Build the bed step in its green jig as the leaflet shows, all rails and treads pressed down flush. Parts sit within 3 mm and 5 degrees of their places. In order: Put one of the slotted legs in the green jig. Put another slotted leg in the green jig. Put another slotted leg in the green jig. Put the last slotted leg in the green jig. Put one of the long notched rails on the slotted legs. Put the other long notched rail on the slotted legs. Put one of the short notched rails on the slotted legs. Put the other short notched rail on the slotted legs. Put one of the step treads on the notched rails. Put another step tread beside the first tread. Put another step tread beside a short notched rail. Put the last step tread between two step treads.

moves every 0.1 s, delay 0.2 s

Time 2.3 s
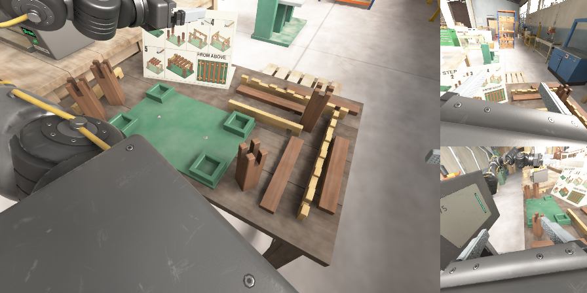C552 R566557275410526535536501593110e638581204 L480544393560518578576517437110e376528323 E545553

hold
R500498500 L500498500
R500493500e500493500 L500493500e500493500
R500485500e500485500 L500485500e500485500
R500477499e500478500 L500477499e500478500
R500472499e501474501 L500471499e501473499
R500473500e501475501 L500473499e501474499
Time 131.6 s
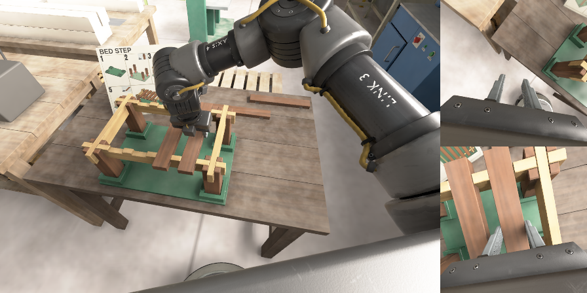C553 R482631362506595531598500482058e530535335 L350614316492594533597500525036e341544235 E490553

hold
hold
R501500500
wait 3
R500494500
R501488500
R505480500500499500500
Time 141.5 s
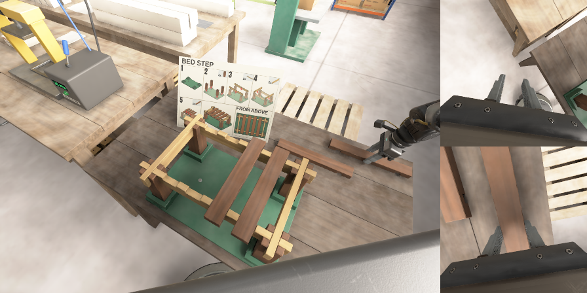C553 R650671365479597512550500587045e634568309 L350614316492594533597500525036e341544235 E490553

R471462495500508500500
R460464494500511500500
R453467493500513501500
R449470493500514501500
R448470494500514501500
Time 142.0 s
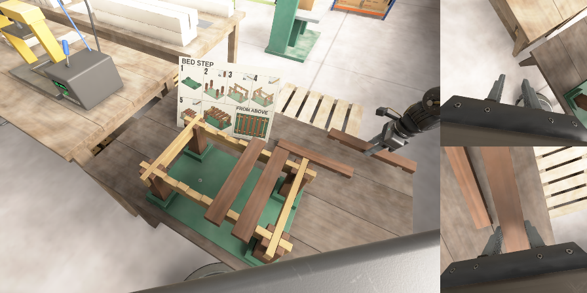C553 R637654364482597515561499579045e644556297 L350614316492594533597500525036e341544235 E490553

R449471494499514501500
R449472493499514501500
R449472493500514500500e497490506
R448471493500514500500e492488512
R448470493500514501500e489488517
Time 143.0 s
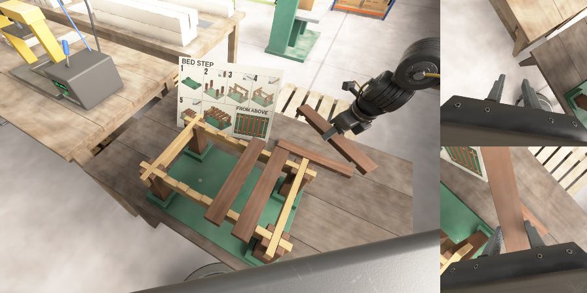C553 R587625357491597522591500541045e638545306 L350614316492594533597500525036e341544235 E490553

R447477492500515500500e455460536
R445482492499515500500e448458536
R444490491499514500500e442468535
R444495492500514500500e440475532
R443499491500514500500e432477529
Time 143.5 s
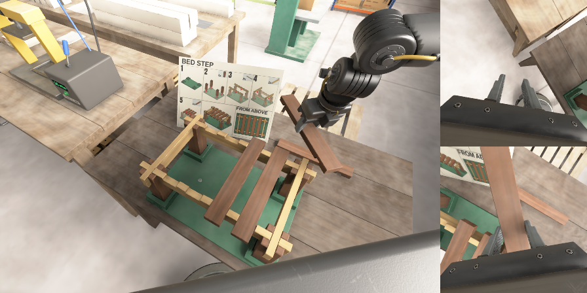C553 R561615353496597524599500516045e616528324 L350614316492594533597500525036e341544235 E490553

R443500491500514501500e429480524
R442500491500515501500e429486520
R441501491500515501500e429493516
R441501491500514500500e426491509
R442501491500514500500e427489502
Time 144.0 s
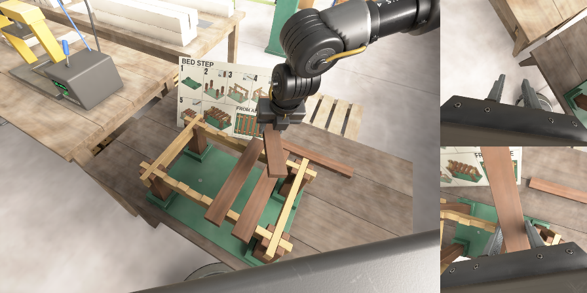C553 R532614349502597524600500491045e581519336 L350614316492594533597500525036e341544235 E490553

R442500491500514500500e429492497
R442500491500515500500e434499495
R442500491500514500500e436503492
R444502491500514501500e437498485
R450506492501512501500e444501484
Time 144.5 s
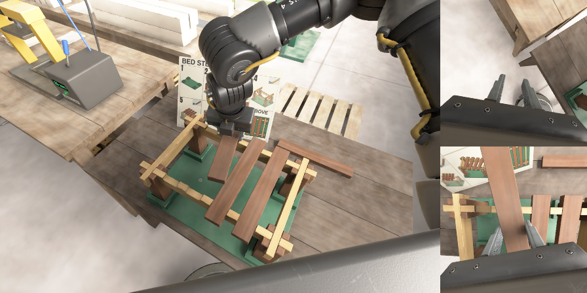C553 R503615345509597523594499467045e546517335 L350614316492594533597500525036e341544235 E490553

R458510493501510501500e454509487
R471516495500507500500e468516493
R482518498500505500500
R493516499
R498511499
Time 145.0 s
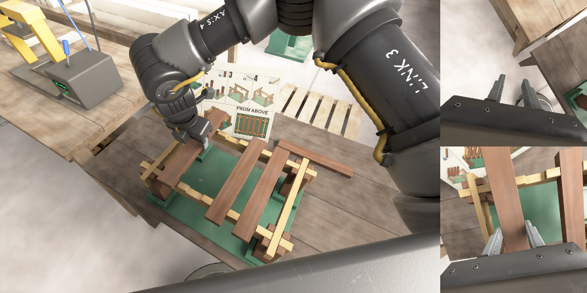C553 R482620342513597521587499450045e525522330 L350614316492594533597500525036e342544235 E490553

R500505500
hold
hold
hold
R501500500
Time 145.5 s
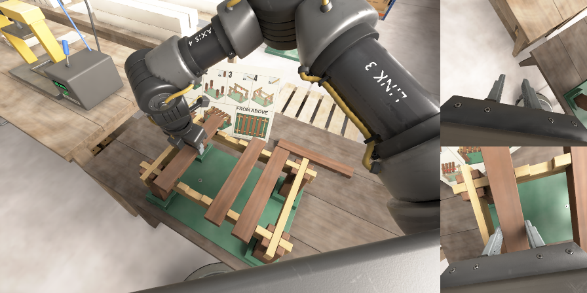C553 R481624342513597521586500449045e524524330 L350614316492594533597500525036e341544235 E490553

R501501499
R501503499
R501505499
R501506500
R500506500
R500505500
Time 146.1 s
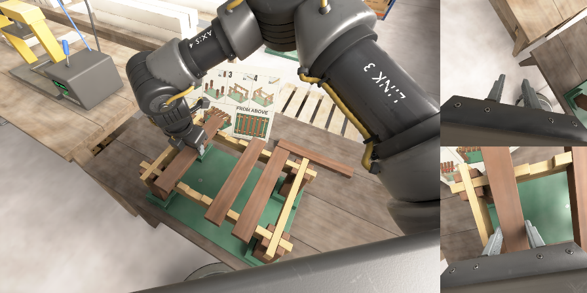C553 R481626342513597521586500449045e524526330 L350614316492594533597500525036e341544235 E490553

R501506500
R501506500
R500506500
R500505500
R501506500
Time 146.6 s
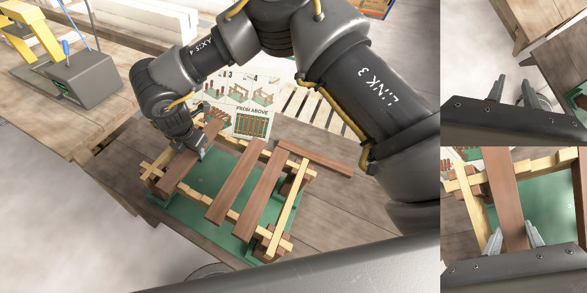C553 R481629342512597521586500449045e523528331 L350614316492594533597500525036e341544235 E490553

R500506500
R500506500
R500506500
hold
hold
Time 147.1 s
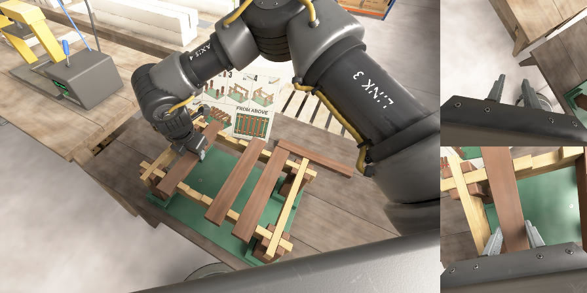C553 R481631342512597521586500449045e522530331 L350614316492594533597500525036e341544236 E490553

R500503500
R500500500500500500519
hold
hold
hold
hold
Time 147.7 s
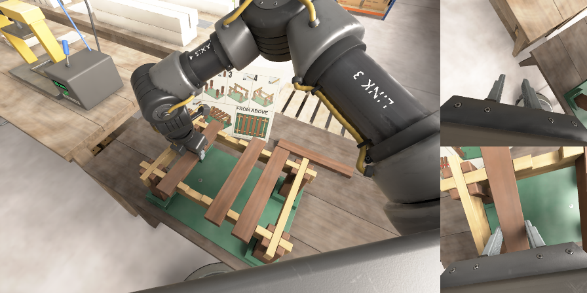C553 R481631342512597521586500449059e523530331 L350614316492594533597500525036e341544235 E490553

hold
R501494500
R501488500
R505479501500498500500
R511475502500496500500
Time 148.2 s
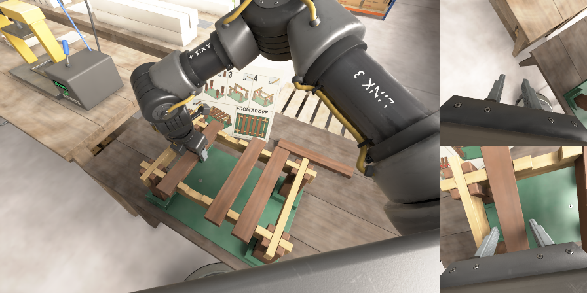C553 R481629342512597521586500449064e523528330 L350614316492594533597500525036e341544235 E490553

R522474506501492501500
R532478508501488501500e536474505
R543486511501484500500
R550493513501481500500
R554498513502479500500
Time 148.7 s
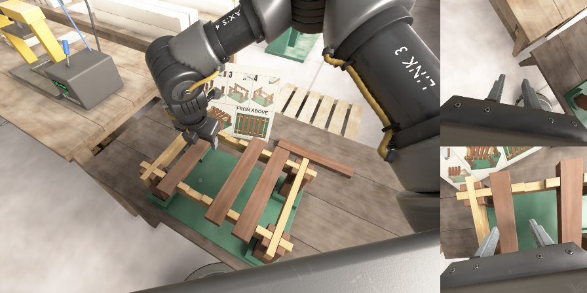C553 R493618345508597524593501464064e538517333 L350614316492594533597500525036e341544235 E490553

R555499514502479501500
R555498514502479501500
R555498513502479500500e570497498
R554499513502479500500e571503494
R553501513502479500500e579516492
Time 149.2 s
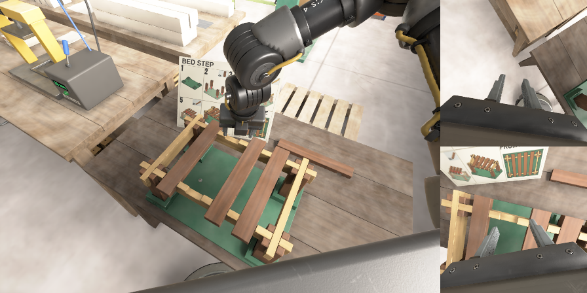C553 R520617351497596529600503499064e570515335 L350614316492594533597500525036e341544235 E490553

R552505513502479501500
R553510512502479501500
R552515512502479500500e572534477
R551518512502479500500e566537473
R550520512502479500500
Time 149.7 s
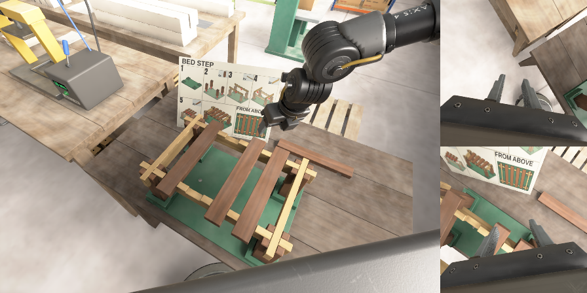C553 R545621357486595529594503535064e608526328 L350614316492594533597500525036e341544235 E490553

R549520512502479501500
R549520511502479501500e544530467
R550521511502479500500
R551521511502479500500
R549520511503479501500
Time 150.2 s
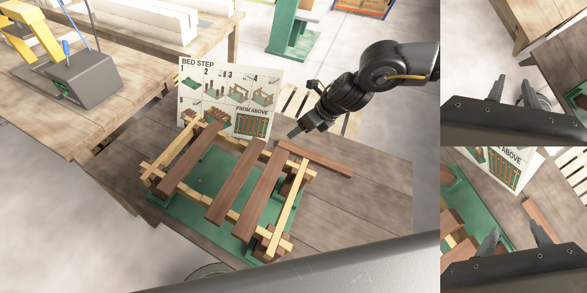C553 R571631363476594525575502566064e633541312 L350614316492594533597500525036e341544235 E490553

R545518510502481501500
R537515508502484500500e510513489
R526510506502489500500
R517507503501493500500
R508503502
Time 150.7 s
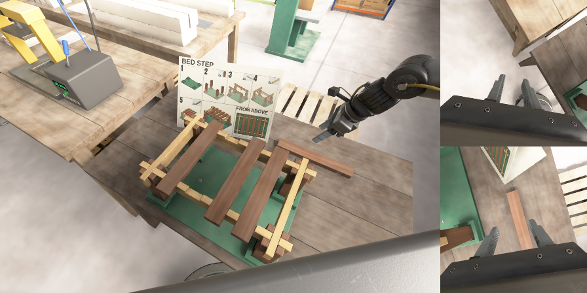C553 R591639367468593519553501585064e640548304 L350614316492594533597500525036e341544235 E490553

hold
hold
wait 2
R500505499
R501512499
R503523498
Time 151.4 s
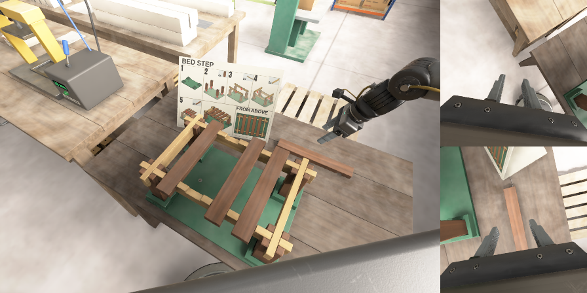C553 R593640368468593519551500586064e640548304 L350614316492594533597500525036e341544235 E490553

R505533498
R505540497
R504542497
R503542498
R502539499
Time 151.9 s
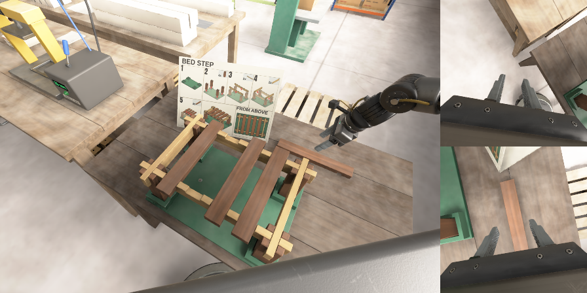C553 R594654367468593518551501586064e638556307 L350614316492594533597500525036e341544235 E490553

R501534499
R500527499
R500519500
R500511500
R500505500
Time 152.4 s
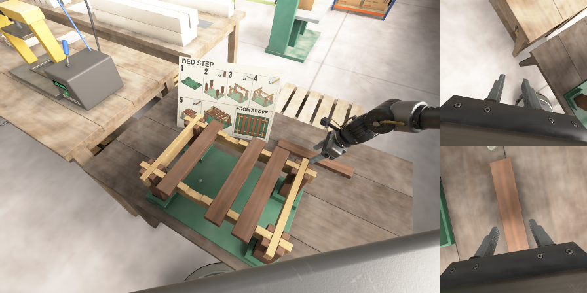C553 R595672366468593518551501586064e634564310 L350614316492594533597500525036e341544235 E490553

hold
hold
R500499500500500500467
hold
hold
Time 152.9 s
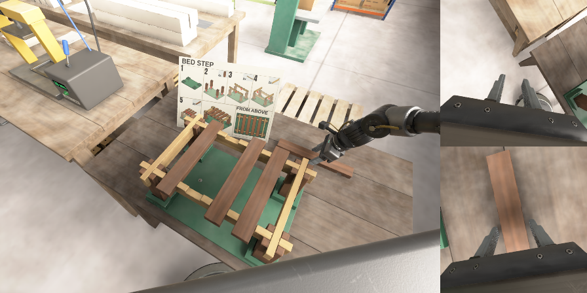C553 R595674366468593519551500586064e633565311 L350614316492594533597500525036e341544235 E490553

hold
R500500500
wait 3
R500495500
R500488500
R500476500e506482496
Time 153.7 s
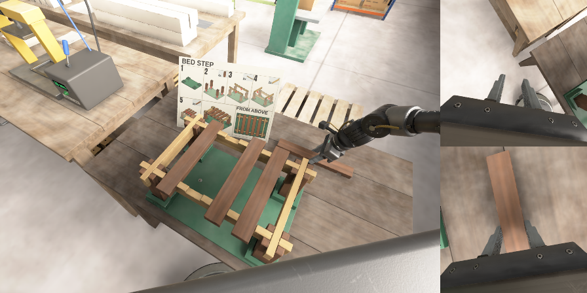C553 R595673366468593519551500586045e634565310 L350614316492594533597500525036e341544235 E490553

R499466500e509478492
R496455498500503500500e512474489
R490450497500506500500e513477487
R484448495500510500500
R478451493500514500500
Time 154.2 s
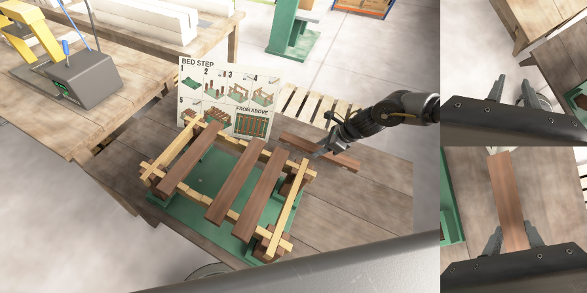C553 R593656366469593520554500584045e638555306 L350614316492594533597500525036e341544235 E490553

R473453491500517500500
R469454491500519500500
R468455490500520500500
R467456490499521500500e490477512
R465462489499520500500e482475520
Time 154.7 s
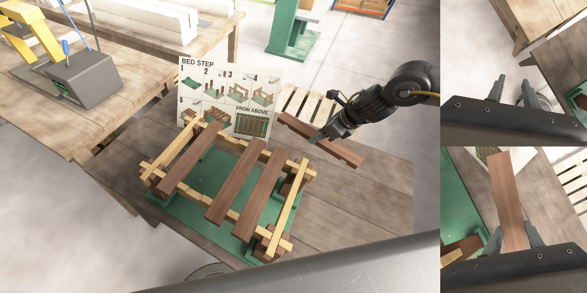C553 R580632362476593529576500565045e640547304 L350614316492594533597500525036e341544235 E490553

R461468487500520500500e474474527
R457479485500520500500
R453486484500521500500
R450492483499521500500
R449495482499520500500e428475544
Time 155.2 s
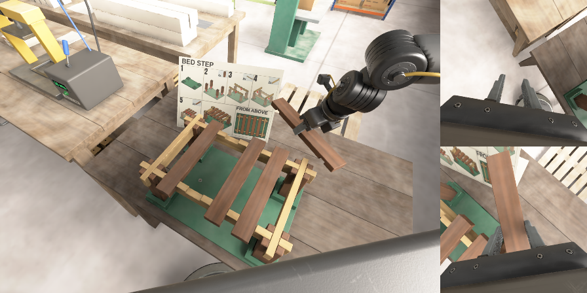C553 R561619355487593535594500534045e626535318 L350614316492594533597500525036e341544235 E490553

R448497481500520500500e415469539
R448497480500521500500e405465531
R448496480500521500500e402468521
R449496480500521500500e403468508
R449497480500521500500e407475499
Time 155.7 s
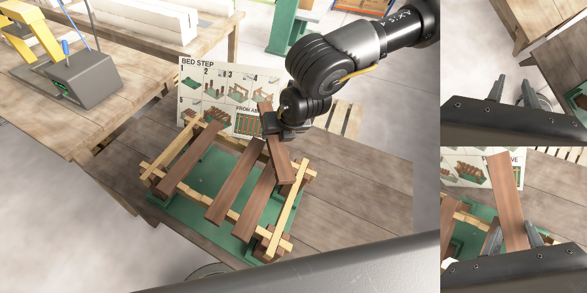C553 R536617346500593537600500500045e584521335 L350614316492594533597500525036e341544235 E490553

R449497480500521500500e415484493
R449497480499520500500e424487486
R450498481500519501500e429487480
R456502483500517500500e440495482
R463508485500515500500e452507488
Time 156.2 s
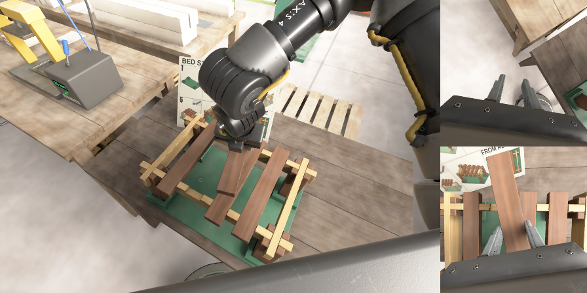C553 R510616337514593535594499465045e542511331 L350614316492594533597500525036e341544235 E490553

R474514490500510500500e467515494
R484517494500506501500e479516498
R494515498500503501500e490513501
R499511499
hold
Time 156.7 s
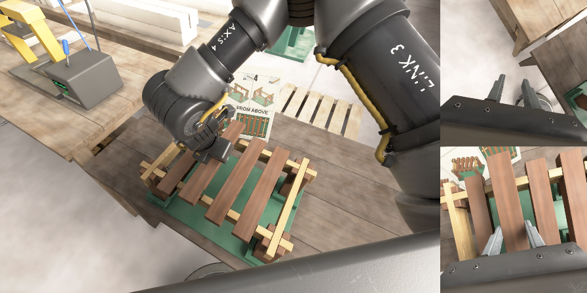C553 R498622332519593532586500450045e526517328 L350614316492594533597500525036e341544235 E490553

R500502499
hold
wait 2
R500500500
R500502500
R500505500
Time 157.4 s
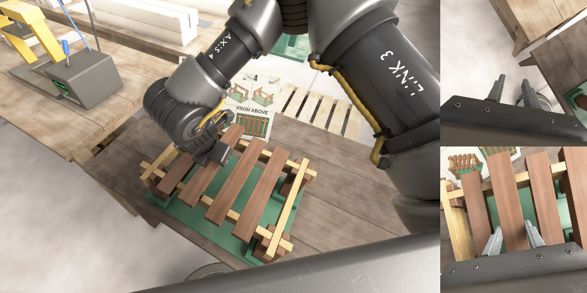C553 R498624332519593532586500450045e526518328 L350614316492594533597500525036e341544235 E490553

R500506500
R500506500
R501505500
R501505500
R500506500
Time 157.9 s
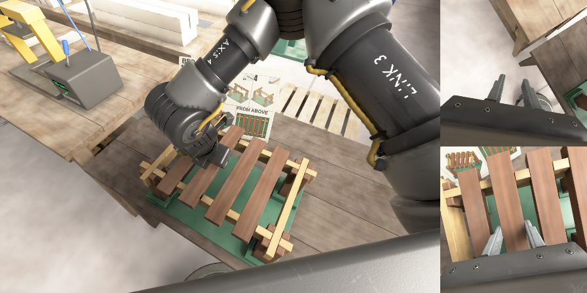C553 R498627332519593532586500450045e525521329 L350614316492594533597500525036e341544235 E490553

R500506499
R500506499
R500506500
R500506500
R501505500
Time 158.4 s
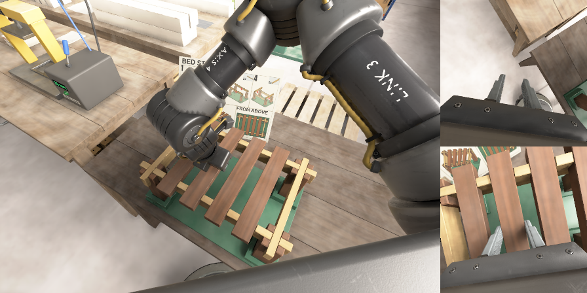C553 R498630332519593532586500450045e524524330 L350614316492594533597500525036e341544235 E490553

R501505500
R501507500
hold
hold
R501503500
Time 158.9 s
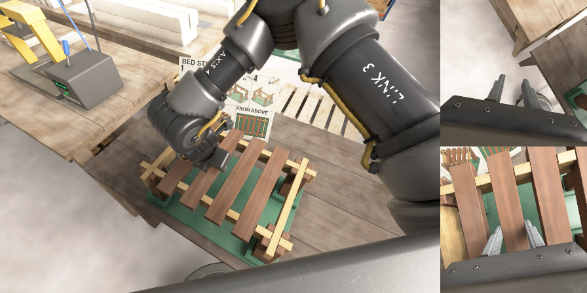C553 R498631333519593533586500450045e524525330 L350614316492594533597500525036e341544236 E490553

R501499500500500500519
hold
hold
hold
R500499499
hold
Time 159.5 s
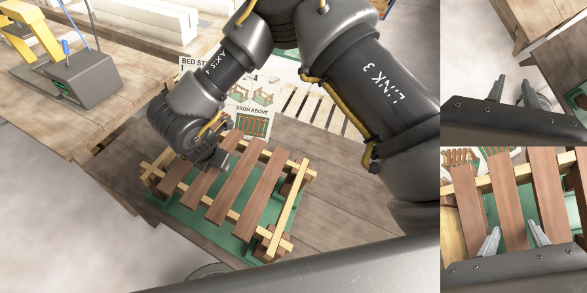C553 R498630332519593533586500450064e524524330 L350614316492594533597500525036e341544235 E490553

hold
hold
R500494500
R501488500
R505479501
R511473503e515475497
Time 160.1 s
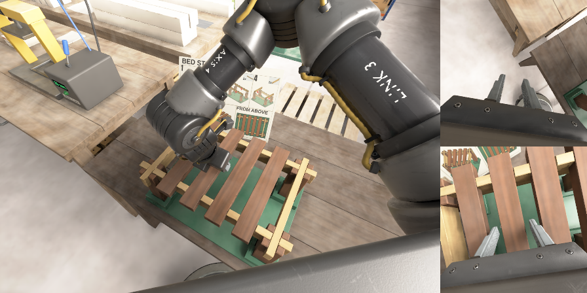C553 R498628332519593533586500450064e524522329 L350614316492594533597500525036e341544235 E490553

R523471506e527471500
R534472509e537473503
R546479511e547479506
R553485514
R557489514
